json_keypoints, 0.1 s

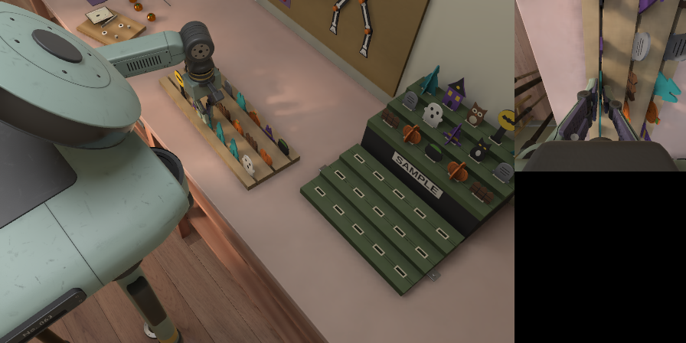R 517 239 865, 0 0 -100, 100 -9 0, 8. Base. Camera 73 -475 1800, 37 42 -83, 75 -66 1
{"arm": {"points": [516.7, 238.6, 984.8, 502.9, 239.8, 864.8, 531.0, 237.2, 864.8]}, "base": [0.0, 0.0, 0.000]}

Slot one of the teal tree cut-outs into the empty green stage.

{"arm": {"points": [517.0, 238.7, 981.1, 507.4, 239.6, 861.1, 527.3, 237.8, 861.2]}, "base": [-0.3, 0.2, 0.000]}
